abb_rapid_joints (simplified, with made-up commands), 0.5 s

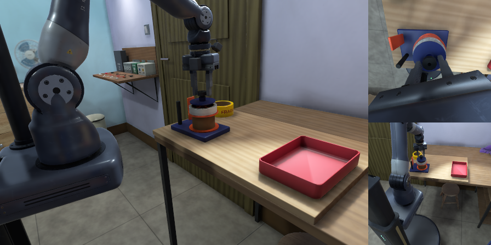R joints -8 29 92 0 59 155, 478 58 966, 0 0 -100, 55 -84 0, 41. Torso joints 500. Base. Camera 118 -603 1134, 37 86 -34, 90 -42 -8
MoveAbsJ [-7.8,28.8,92.3,-0.1,59.0,154.7], v10, fine, tool0;
g_MoveTo 40.6;
Set_torso [500.0];
Set_base [0.0,0.0,0.0];

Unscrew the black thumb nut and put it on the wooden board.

MoveAbsJ [-7.7,28.5,92.7,0.3,58.3,152.4], v10, fine, tool0;
g_MoveTo 0.6;
Set_base [0.0,0.1,0.0];
